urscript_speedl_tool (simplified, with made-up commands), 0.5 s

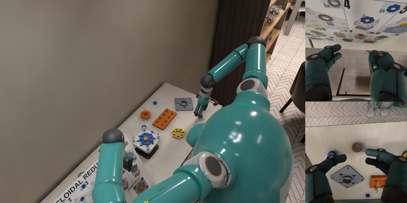R 262 1037 997, -1 100 1, -57 0 -82, 40, tips 0 -30 130, 12 28 131, -12 28 131. L -139 863 490, 1 100 -1, 58 0 82, 73, tips 0 46 146, 12 -44 147, -12 -45 147. Base. Camera 1082, -2 69 73, 100 2 0

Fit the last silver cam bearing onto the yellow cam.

right: speedl(in_tool([0.007, 0.002, 0.083, -0.02, 0.00, 0.02]), a=5)
right: rq_move(173)
right: set_thumb([0.000, 0.000, 0.000])
right: set_index([0.000, 0.000, 0.000])
right: set_middle([0.000, 0.000, 0.000])
left: speedl(in_tool([0.000, 0.000, 0.000, 0.00, 0.00, 0.00]), a=5)
left: rq_move(107)
left: set_thumb([0.000, 0.000, 0.000])
left: set_index([0.000, 0.000, 0.000])
left: set_middle([0.000, 0.000, 0.000])
set_base([0.000, 0.000, 0.000])
